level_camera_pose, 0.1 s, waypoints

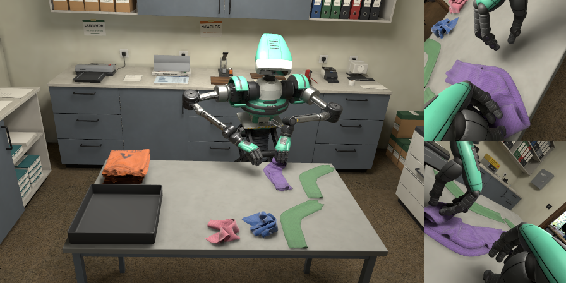R 269 957 1719, 31 93 -21, 78 -38 -50, 21, tips 15 29 124, 21 65 125, 4 65 125, -13 65 122, -28 68 110. L 408 973 1797, 7 98 17, 42 -18 89, 11, tips 15 -34 125, 21 -60 125, 4 -60 125, -12 -60 122, -27 -62 109. Base. Camera 1012, 1 44 90, 100 -3 0
R567739680531593479578462450021t500500500i500500500m500500500r500500500l500500500 L602743699507598517542482589011t500500500i500500500m500500500r500500500l500500500 B500500500

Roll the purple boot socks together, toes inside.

Rt500501500i500501499m500501501l500501500 L602744699513595529541468586014t500502500i500499500m500499500r500499500l500499500 B501500500
